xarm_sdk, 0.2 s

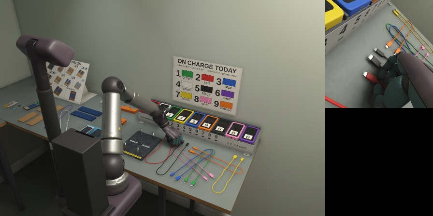R 551 -56 817, 0 0 -100, 6 -100 0, 5, tips 17 32 106, 18 62 108, 7 44 74, -10 40 66, -22 39 60. Base. Camera -628 -623 1802, 76 42 -49, 48 -88 0
arm.set_servo_cartesian([550.5, -56.4, 816.5, 180.0, 0.1, 3.4])
arm.set_gripper_position(48)
arm.move_thumb(17.3, 32.4, 106.3)
arm.move_index(17.9, 61.8, 107.7)
arm.move_middle(6.6, 44.0, 74.1)
arm.move_ring(-9.8, 40.0, 66.0)
arm.move_little(-21.5, 39.2, 59.7)
base.move(0.0, 0.0, 0.0)

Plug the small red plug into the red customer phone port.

arm.set_servo_cartesian([550.7, -56.5, 816.3, 180.0, 0.1, 3.4])
arm.set_gripper_position(0)
arm.move_thumb(17.3, 36.4, 106.3)
arm.move_index(17.9, 56.7, 107.7)
arm.move_middle(6.6, 44.2, 73.4)
arm.move_ring(-9.9, 39.9, 65.9)
arm.move_little(-21.3, 38.9, 59.4)
base.move(0.1, 0.0, 0.0)
